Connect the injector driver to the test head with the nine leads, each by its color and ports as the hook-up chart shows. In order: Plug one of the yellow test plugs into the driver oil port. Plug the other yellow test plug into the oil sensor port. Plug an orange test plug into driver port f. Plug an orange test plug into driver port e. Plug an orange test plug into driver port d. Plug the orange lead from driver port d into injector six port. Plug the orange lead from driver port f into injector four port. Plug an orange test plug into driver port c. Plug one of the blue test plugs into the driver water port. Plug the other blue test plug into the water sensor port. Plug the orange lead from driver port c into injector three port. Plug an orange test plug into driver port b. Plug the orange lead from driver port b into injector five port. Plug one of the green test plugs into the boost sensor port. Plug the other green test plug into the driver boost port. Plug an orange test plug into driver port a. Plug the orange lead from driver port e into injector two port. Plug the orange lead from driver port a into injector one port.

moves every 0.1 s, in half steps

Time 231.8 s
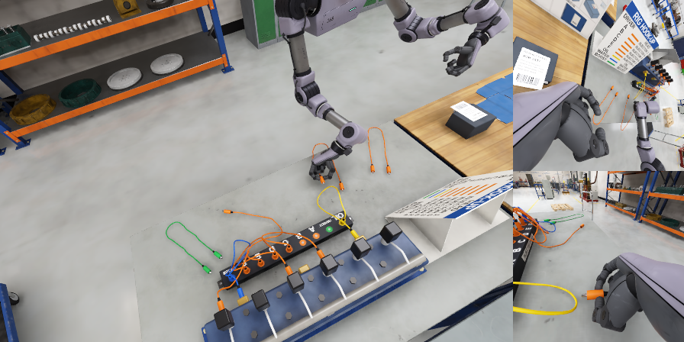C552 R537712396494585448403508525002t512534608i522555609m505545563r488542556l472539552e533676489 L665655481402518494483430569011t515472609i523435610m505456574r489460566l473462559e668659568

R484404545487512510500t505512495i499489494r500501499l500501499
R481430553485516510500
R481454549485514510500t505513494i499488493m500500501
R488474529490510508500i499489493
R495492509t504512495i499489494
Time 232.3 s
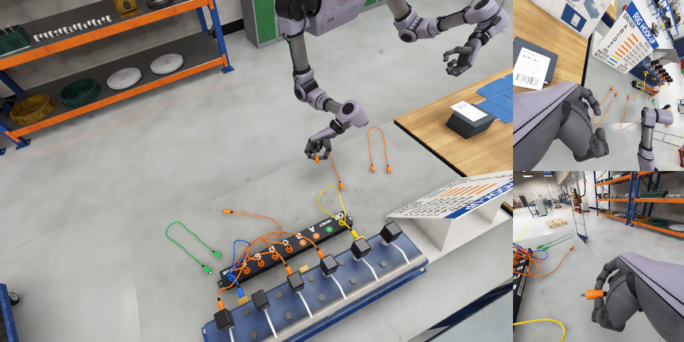C552 R532695407482578440406505534002t513533608i522555610m505545563r488543555l472540551e533677498 L665655481402518494483430569011t515472609i523435610m505456574r489460566l473462559e668659568

Rt503510496i499491495
Rt503507497i499494497
Rt503506498i500495498r500500501
B499497504
Rm500500501l500500501 B496489515
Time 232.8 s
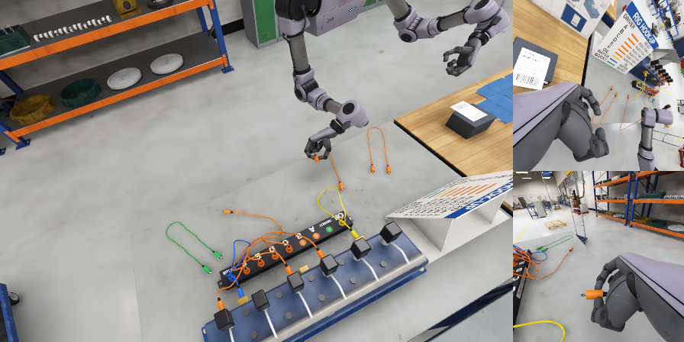C552 R532695407481578440406504534003t513533609i522556611m505545563r488543556l472540551e533677498 L665655481402518493483430569011t515472609i523435610m505456574r489460566l473462559e667659568

B492477531
B489466546
Rt502506498r500499501 B486457558
Rm500500501 B485451566
R500498500499500498500 B484448571
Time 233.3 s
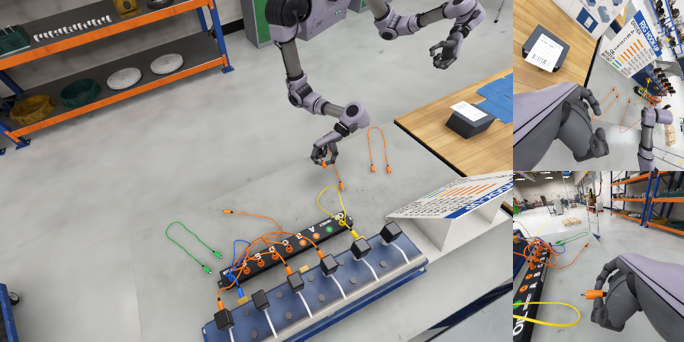C552 R539695398492578437402504517003t514532609i522556611m505545564r488542557l472540552e524677488 L657655495405518476470430565011t515472609i523435610m505456574r489460566l473462559e643659581

Rt501506498r500500501l500499501 B484448570
B485450568
B487457559
B490467546
B492477533
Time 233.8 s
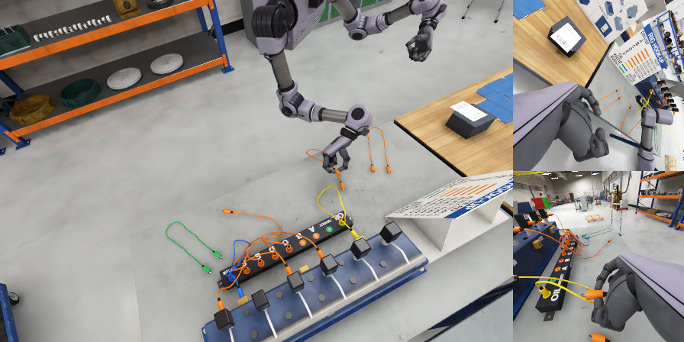C552 R549695388507577437400504495003t513533609i522556611m505545565r488542558l472539552e515677473 L642656509413518455456430556011t515472609i523435610m505456574r489460566l473462559e610659591

B496489516
hold
hold
hold
hold
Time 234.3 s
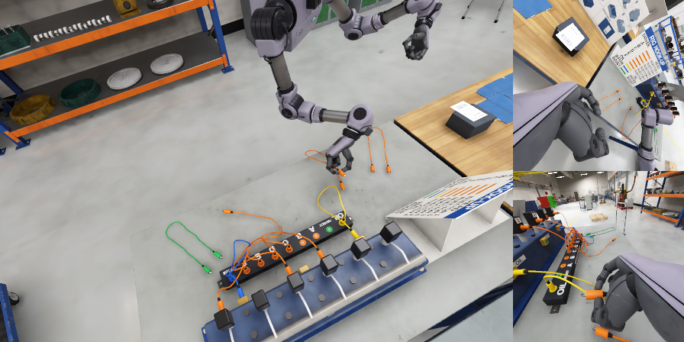C552 R551695388509578437400505492003t513533609i522556611m505545565r488542558l472539553e514677471 L641655511414518453455430555011t515472609i523435610m505456574r489460566l473462559e606659591

hold
hold
R485496478494486507500
R467492455487470516500
R448486437482456529500i500494496
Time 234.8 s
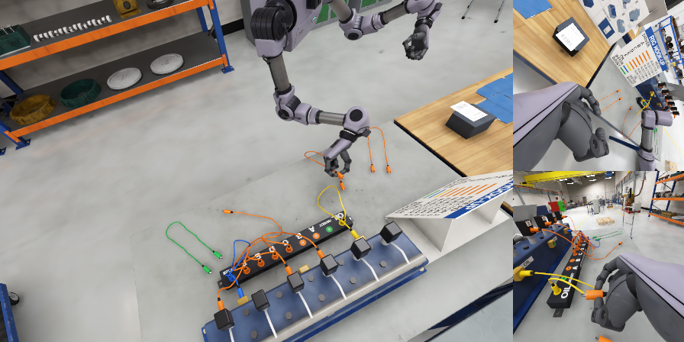C552 R548694383511575435402499481003t513533609i522556611m505545565r488542558l472539553e508678469 L641655511414518453455430555011t515472609i523435610m505456574r489460566l473462559e606659591

R443482428477446539500t502507497i500493496r500500499
R445480429478444546500t502508497m500500499l500501499
R449482432480446551500t502509496i499491495r500501499
R453482437483448554500t502511496i499490494r500501499
R458482444485450558500t502511495i499489493m500500499l500500499
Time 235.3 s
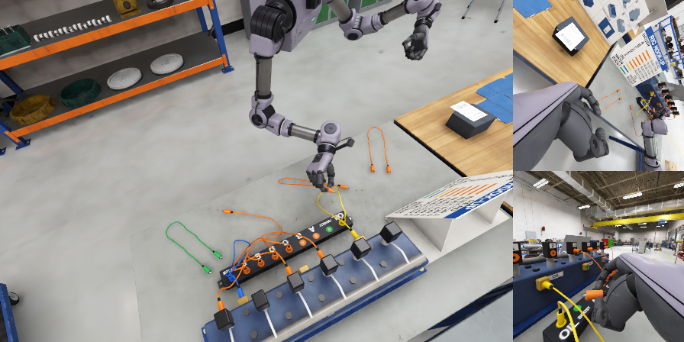C552 R535689365514569429431455443002t512533609i522555610m505545564r488543557l472540552e479676459 L640655511414518453455430555011t515472609i523435610m505456574r489460566l473462559e606659591

R459484447484452561500t503511495
R463486450485456560500i499490494
R465486451487456564500
R467488455488460565500
R469490456488462567500
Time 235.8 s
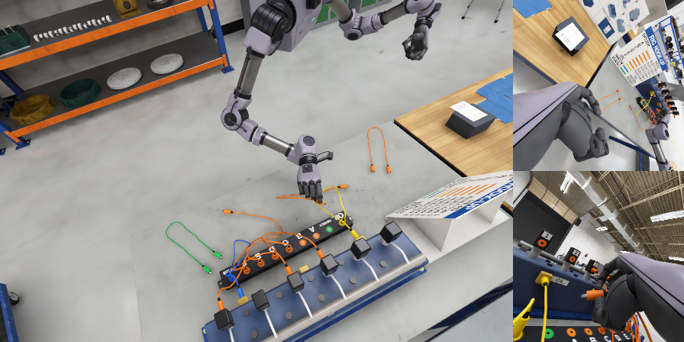C552 R525685351505565424494425435002t512533609i522555610m505545563r488543556l472540551e453660443 L640655511414518453455430555011t515472609i523435610m505456574r489460566l473462559e606659591

R472492457488462567500
R473494459488464567500t503507497i499493496
R473498461488466567500t503508497i499492496
R473502461488468567500t503506498i500495497
R473508461488468567500t503506498
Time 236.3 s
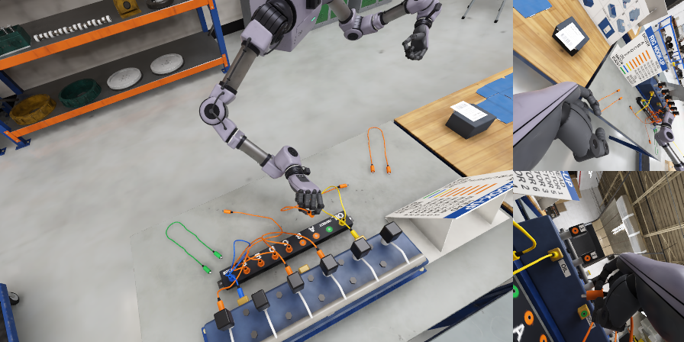C552 R517684340492555417560436452003t512533609i522555610m505545563r488543556l472540551e441637426 L640655511414518453455430555011t515472609i523435610m505456574r489460566l473462559e606659591

R476522462490466567500
R476538462493464563500m500500501l500500501
R477552464496474543500t502507497i500493496
R479560465498488522500t502509496i500492495
R491558478t502510496i499491495m500500499l500500499
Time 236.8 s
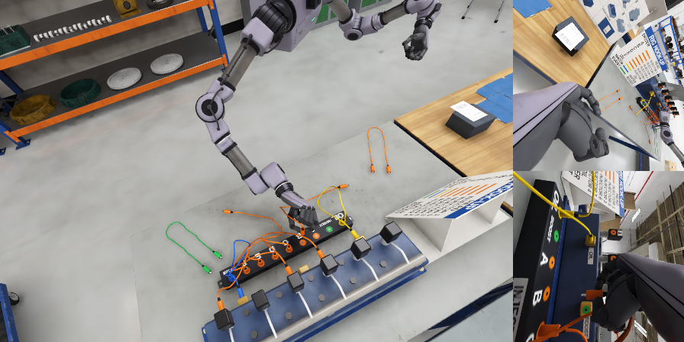C552 R511694330491544411591468475003t513533609i522556610m505545564r488543556l472540552e443632420 L640655511414518453455430555011t515472609i523435610m505456574r489460566l473462559e606659591

R502544488504502498500t502511495i499490494
R505526496t504513494i499488493
R501512497t504511495i499490494
R500504500t504508497i499493497r500500499
R500502500t504506497i500494497
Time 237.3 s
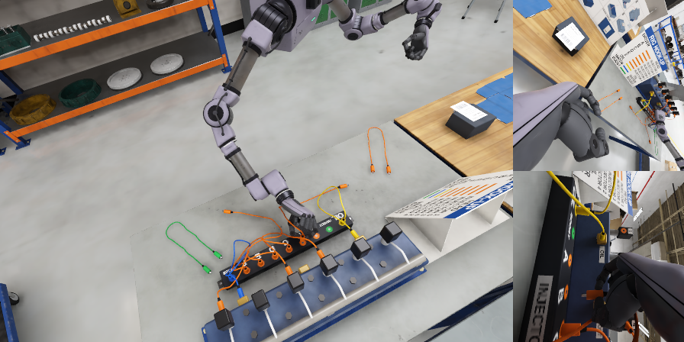C552 R511701328490545411591468473002t513533609i522555610m505545563r488543556l472540551e446639422 L640655511414518453455430555011t515472609i523435610m505456574r489460566l473462559e606659591

hold
hold
Rt502507498r500500501
hold
hold
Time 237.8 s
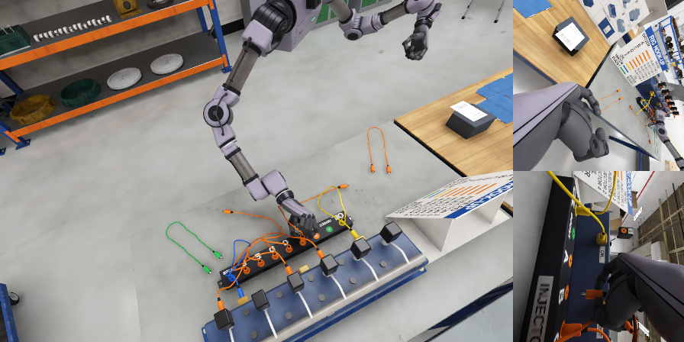C552 R511701328490546412591468473003t514532609i522556610m505545563r488543556l472540551e446639422 L640655511414518453455430555011t515472609i523435610m505456574r489460566l473462559e606659591

R502508499504500498500
R503518501506500500500
R503522501507500501500
R503520501507500501500
R503516501504500498500
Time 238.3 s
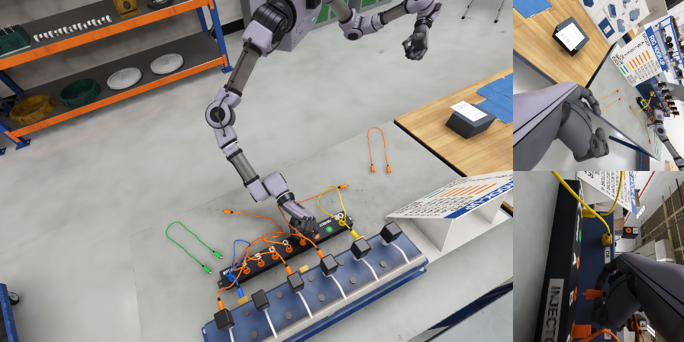C552 R512705329490550414591469472003t514532609i522556610m505545563r488543556l472540551e448642423 L640655511414518453455430555011t515472609i523435610m505456574r489460566l473462559e606659591

R501514502500500496500t502508496m500500501l500500501
R499514503498498490500t502511495i499490494
R496512502498498486500t502512495
R496514502497500482500
R497518503496500480500t505514494i499488493m500500499l500500499
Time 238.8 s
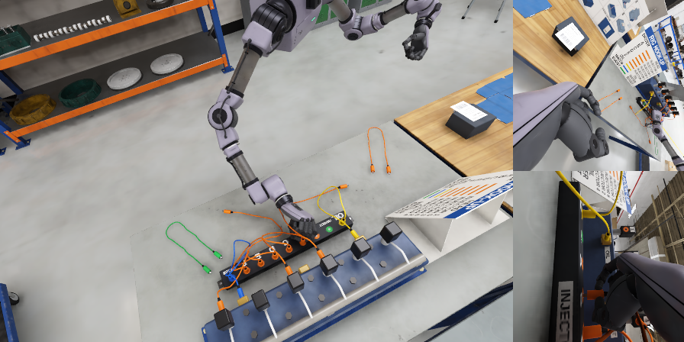C552 R512708329496549413587460473002t512534608i522555610m505545564r488543556l472540552e450644424 L640655511414518453455430555011t515472609i523435610m505456574r489460566l473462559e606659591

R496520506496500480500t506515493i499486491
R494520507496500480500t507517492i499484490
R494522507498502486500t508518490i499482488
R497524508t508520490i498481487
Rt509520489i499480486
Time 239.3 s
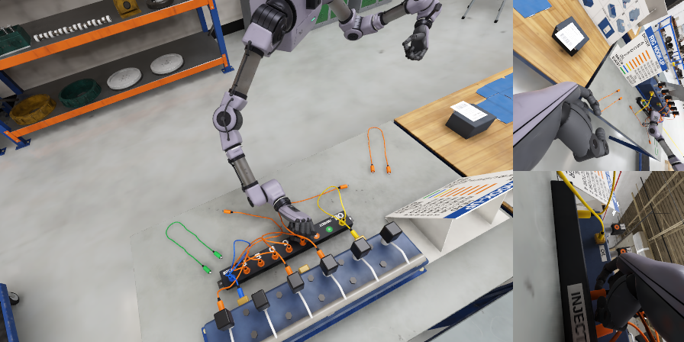C552 R512711329502546411581447474000t509536607i522555610m505545563r488543556l472540551e453648425 L640655511414518453455430555011t515472609i523435610m505456574r489460566l473462559e606659591

Rr500500499
hold
hold
R500504500505500524500t509517491i498482488m500500501r500499501l500500501
R504494498509500544500t507508496i500492494m500499505r500498504l500499504
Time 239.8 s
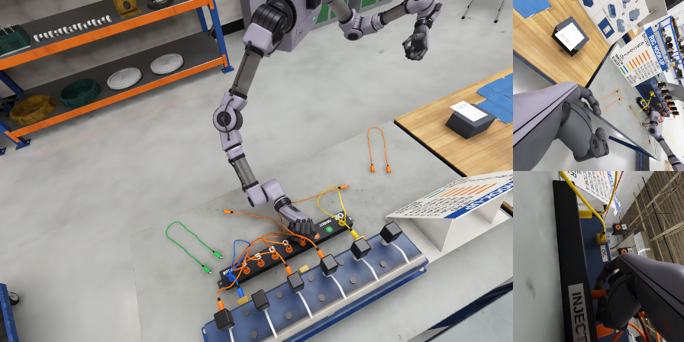C552 R512711329499548412583452473000t509536607i522555610m505545563r488543556l472540551e452647425 L640655511414518453455430555011t515472609i523435610m505456574r489460566l473462559e606659591

R504492498507500534500t506496500i500505499m500499509r500499505l500499506
R502494499t505492501i501510500m500501508r500497507l500500506
Rt504492501i501511501m500500506r500498507l500499505
Rt504493501m500499504r500499505
Rt501498500i500502500
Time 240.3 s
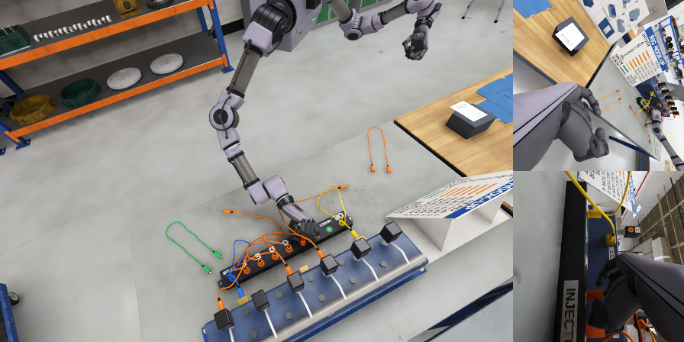C552 R512710329492550414590466472012t515528608i523565610m505544573r489539564l473539558e450645424 L640655511414518453455430555011t515472609i523435610m505456574r489460566l473462559e606659591

Rl500499501
R501496502
R503484514i500499500
R503466524501498502500
R501432523
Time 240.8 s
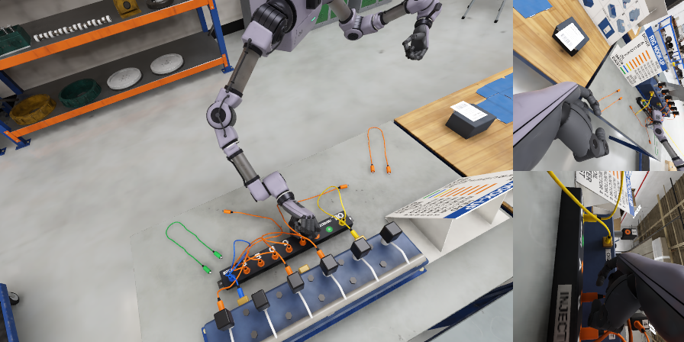C552 R512706332492550414590466472013t516527608i523566610m505543574r489540566l473537560e447642424 L641655511414518453455430555011t515472609i523435610m505456574r489460566l473462559e606659591

R503406518499502498500
R516408528499514481500
R527432545499530461500
R531464556503540449500
R532488558505544444500
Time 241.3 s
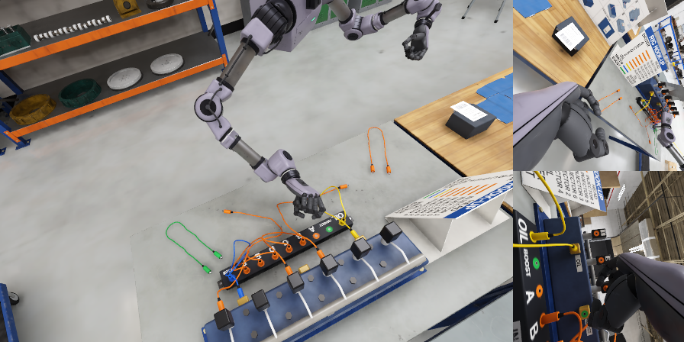C552 R517687341489554417573448457013t516527608i523565610m505543574r489540566l473537560e440634424 L640655511414518453455430555011t515472609i523435610m505456574r489460566l473462559e606659591

R533500560508548441500
R535504559510546444500
R531506550510540455500
R525506535509530468500
R514502518504518483500
